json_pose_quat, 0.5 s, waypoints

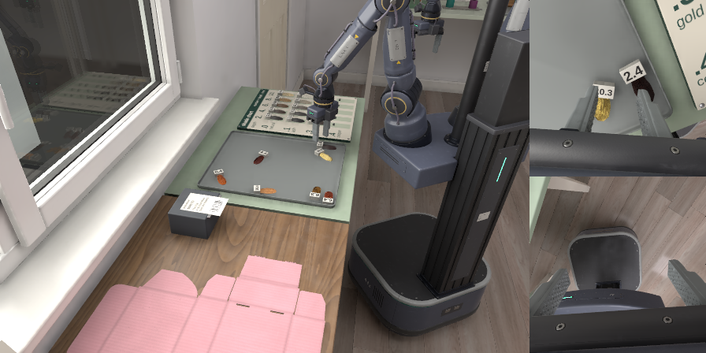R 360 -109 241, 0 0 -100, 0 -100 0, 110. L 172 424 66, 0 0 -100, 37 -93 0, 42. Base. Camera -992 1068 815, 77 -29 -58, -35 -94 0
{"right": {"position": [0.360, -0.109, 0.241], "rotation": [0.000, -1.000, 0.000, 0.001], "gripper": 0.110}, "left": {"position": [0.172, 0.424, 0.066], "rotation": [0.002, 0.982, 0.189, 0.001], "gripper": 0.042}, "base": [0.000, 0.000, 0.000]}

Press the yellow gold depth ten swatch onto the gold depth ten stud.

{"right": {"position": [0.361, -0.108, 0.241]}, "left": {"position": [0.151, 0.435, 0.061], "rotation": [-0.002, 0.985, 0.170, 0.001]}}
